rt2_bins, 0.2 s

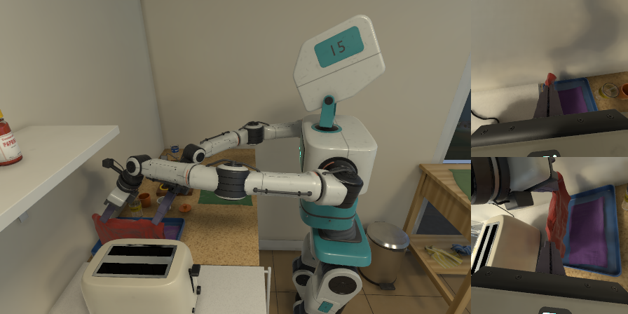R 621 258 145, 40 56 -72, 10 -81 -57, 2. L 793 286 160, 62 7 -78, 12 -99 0, 2. Base. Camera 223 890 729, 17 -88 -45, -98 -17 -3

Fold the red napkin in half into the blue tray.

0 129 129 124 128 128 128 255 129 128 125 128 128 128 255 128 128 128
